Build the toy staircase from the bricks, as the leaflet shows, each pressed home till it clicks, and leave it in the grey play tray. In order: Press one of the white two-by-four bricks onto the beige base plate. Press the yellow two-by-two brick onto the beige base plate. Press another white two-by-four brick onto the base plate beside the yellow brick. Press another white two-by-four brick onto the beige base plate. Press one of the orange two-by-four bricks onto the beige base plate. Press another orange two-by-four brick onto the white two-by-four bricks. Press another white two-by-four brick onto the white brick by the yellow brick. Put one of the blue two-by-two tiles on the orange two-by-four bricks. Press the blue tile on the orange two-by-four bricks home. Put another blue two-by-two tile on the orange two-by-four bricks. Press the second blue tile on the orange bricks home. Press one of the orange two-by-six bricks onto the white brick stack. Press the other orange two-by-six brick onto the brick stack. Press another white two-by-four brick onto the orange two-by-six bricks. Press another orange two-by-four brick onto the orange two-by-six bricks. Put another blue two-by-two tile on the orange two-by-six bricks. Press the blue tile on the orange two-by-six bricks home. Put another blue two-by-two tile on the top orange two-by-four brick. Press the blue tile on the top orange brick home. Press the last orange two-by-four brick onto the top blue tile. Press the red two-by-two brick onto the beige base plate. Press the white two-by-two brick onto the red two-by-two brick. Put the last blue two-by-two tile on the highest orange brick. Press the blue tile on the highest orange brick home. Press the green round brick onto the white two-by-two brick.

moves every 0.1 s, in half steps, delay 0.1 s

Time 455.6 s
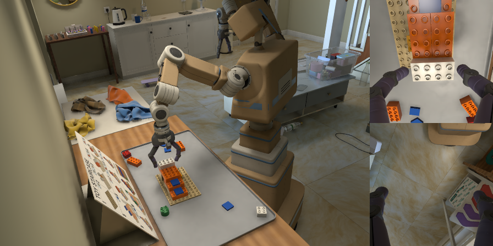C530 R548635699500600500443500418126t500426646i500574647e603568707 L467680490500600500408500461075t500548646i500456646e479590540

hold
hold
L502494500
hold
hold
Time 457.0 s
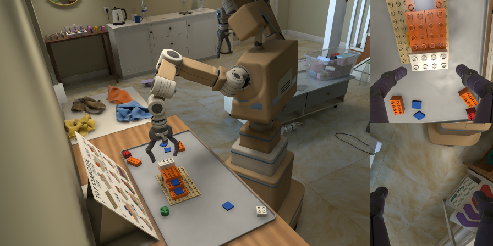C530 R548635699500600500443500418126t500426646i500574647e603568707 L464674492500600500405500468074t500545646i500455646e476594543

hold
hold
hold
R502496500 L502500502
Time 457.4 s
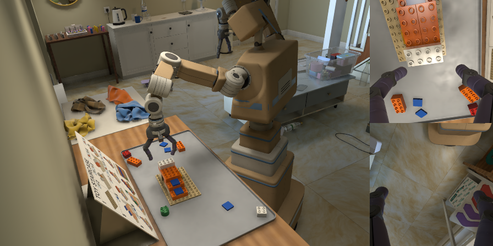C530 R548635699500600500443500418126t500426646i500574647e603568707 L462674493500600500404500472074t500545646i500455646e475596543

R502490500e496492498 Le496500500
R504482500e498484498 Le496496500
R504476500e498476498 Le496492498
R504470502e496470498 Le494488500
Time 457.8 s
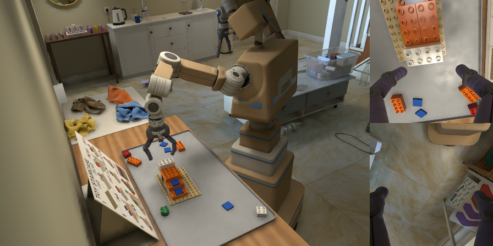C530 R548632699500600500443500418126t500426646i500574647e603564706 L462674493500600500404500472074t500545646i500455646e475595543

R504464502e496466498 Le494486499
R504462500e496464496 L504498500e494486499
R504460500e496462496 Le494484499
R502460500e496462496 Le496482498
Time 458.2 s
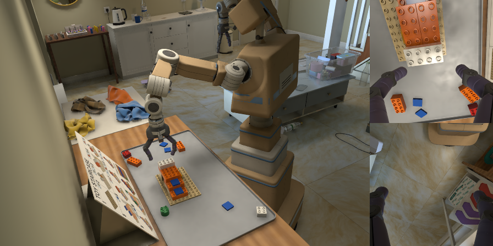C530 R548626699500600500443500418126t500426646i500574647e603558706 L462674493500600500404500471074t500545646i500455646e474593543

R502462502e496464496 Le496484498
R502466502e496468496 Le498484498
R504472502e496474496 L502494502e500480498
R504478500e496480498 Le500482498
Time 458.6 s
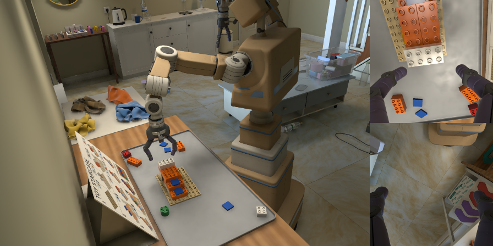C530 R548618699500600500443500418126t500426646i500574647e603551705 L462674493500600500404500472074t500545646i500455646e473589542

R504486500e496486498
hold
hold
hold
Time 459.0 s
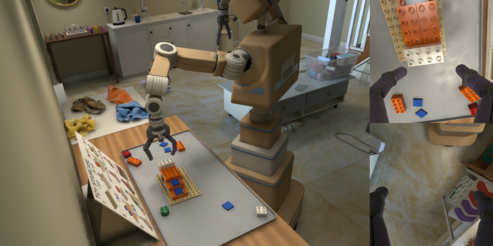C530 R548615699500600500443500418126t500426646i500574647e603547705 L462674493500600500404500472074t500545646i500455646e473587542

hold
L489490511500510500500e502490504
L472488520500522500500e505480510
L464496525500528500500e507476509
L462506527500528500500e508476501
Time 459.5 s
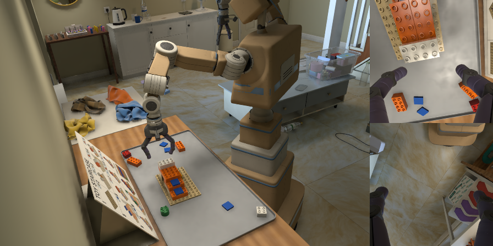C530 R548615699500600500443500418126t500426646i500574647e603547705 L459673495500600500402500479074t500545646i500455646e474584543

L460510527500530502500e508476499
L458510528500530502500e506484500
L460514529500528502500e500500502
L462516529500528500500e498506502
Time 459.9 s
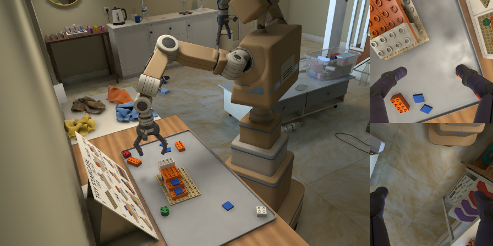C530 R548615699500600500443500418126t500426646i500574647e603547705 L450676501500600500400500501074t500545646i500455646e475580543

L462516527498530500500e496510500
L462516525498528502500e496512498
L462518527500528502500e496514494
L464516527500528502500e496514494
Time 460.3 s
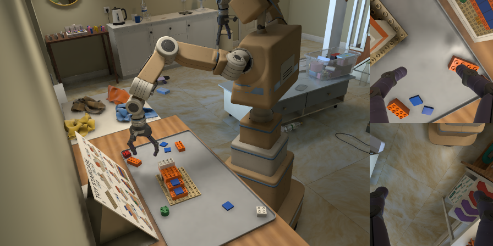C530 R548615699500600500443500418126t500426646i500574647e603548705 L441680507501600500402501522074t500545646i500455646e475581543

L466514525500526502500e495516492
L464516525500526502500e495520492
L470514521500522502500e495520492
L475512518500518502500e496518494
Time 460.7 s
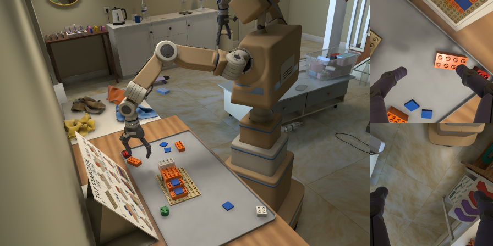C530 R548615699500600500443500418126t500426646i500574647e603548705 L433685513500600500409500541074t500545646i500455646e474585541

L479510516500516500500e498514496
L481510516500516500500e497516492
L487508511500512502500e498514496
L493506507500506502500e498512498
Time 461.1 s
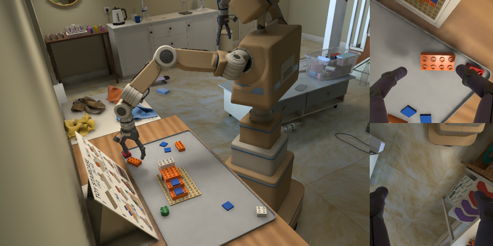C530 R548615699500600500443500418126t500426646i500574647e603547705 L427688516501600500415501553074t500545646i500455646e473588539

L496504504500504502500e498512496
L498504504500504500500e500506496
Le500506496
hold
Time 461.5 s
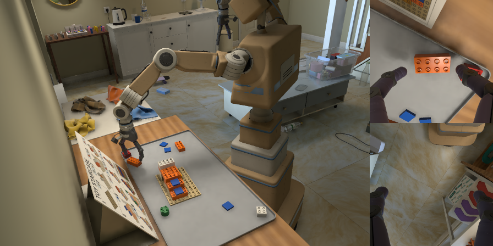C530 R548615699500600500443500418126t500426646i500574647e603547705 L425690517501600500418500557074t500545646i500455646e473590539

L502496500
hold
hold
hold
L504512502
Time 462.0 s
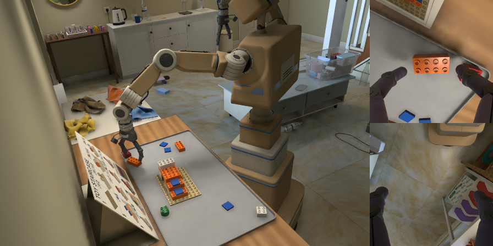C530 R548615699500600500443500418126t500426646i500574647e603548705 L425690517501600500418500557074t500545646i500455646e473590538

L504526504
L504526502e498518494
L504516502500502502500e501504492
hold
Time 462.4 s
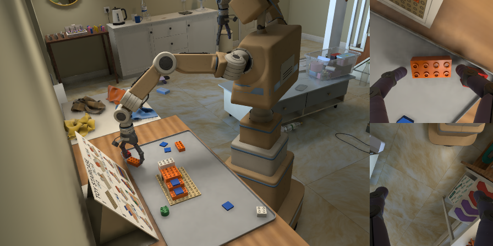C530 R548615699500600500443500418126t500426646i500574647e603547705 L425695518501600500418501557074t500545646i500455646e472593538

hold
L502496502
hold
Lt500494500i500507500
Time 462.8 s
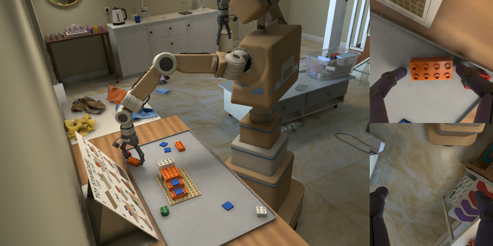C530 R548615699500600500443500418126t500426646i500574647e603547705 L425696518500600500418500557074t500545646i500455646e473593537

Lt500488500i500513500
Lt500488500
Lt500497500i500505500
Lt500489498i500519497
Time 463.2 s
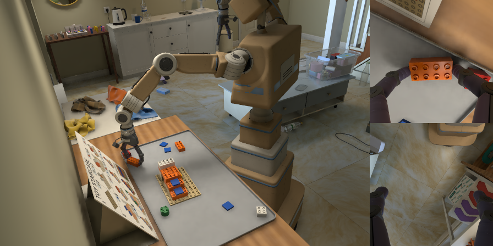C530 R548615699500600500443500418126t500426646i500574647e603547705 L425696518500600500418500557060t500538646i500461646e473593537

Lt500478494i500535490
L502494500t500471491i500542485
L504480500t500472492
L508462497500496500500t500470491i500543484e507470493
L521442486500488500500e519444482
L538428473500476500500e532426471
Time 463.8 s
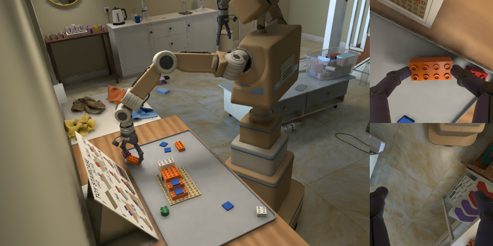C530 R548615699500600500443500418126t500426646i500574647e603547705 L426692518500600500417500556057t500536645i500463646e473589536

L559430457498464500500e539424467
L572440444498456498500e543432464
L579444437500450498500e545440464
L579450437500448498500
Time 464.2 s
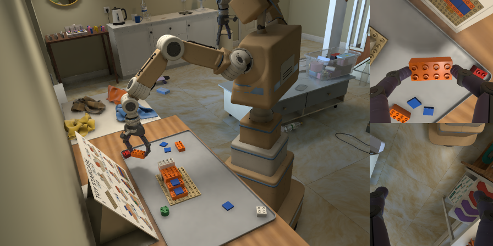C530 R548615699500600500443500418126t500426646i500574647e603547705 L438678507499600500405499531057t500536645i500463646e485569527

L583458435500446498500
L583470435500448498500
L583482437500448498500
L579492439500450498500
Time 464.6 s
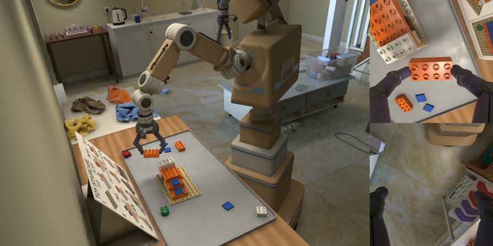C530 R548615699500600500443500418126t500426646i500574647e603547705 L453671495499600500400499497057t500536645i500463646e493562521

L566500448500458498500
L551504462498468498500
L532506475498480498500
R502498502 L519508486500488500500
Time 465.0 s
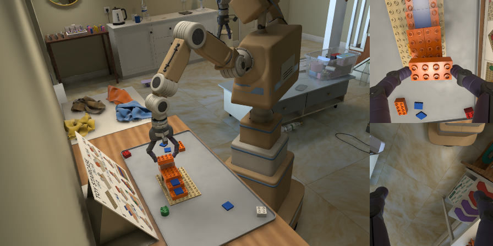C530 R548615699500600500443500418126t500426646i500574647e603547705 L468671483500600500407500464057t500536645i500463646e501560513

L510506495500496500500
hold
hold
hold
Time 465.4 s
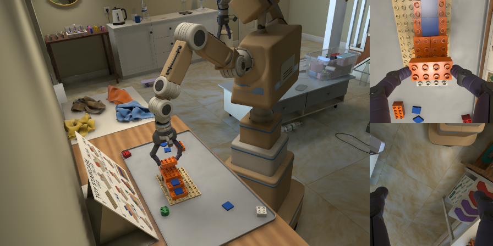C530 R548615699500600500443500418126t500426646i500574647e603547705 L469673482500600500408500461057t500536645i500463646e501561512

L502504502
L500512502
L500518502
L502520502
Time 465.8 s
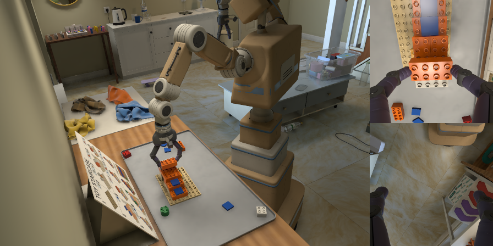C530 R548615699500600500443500418126t500426646i500574647e603547705 L469675482500600500408500461057t500536645i500463646e501562511

L502516502
L502510502
hold
hold
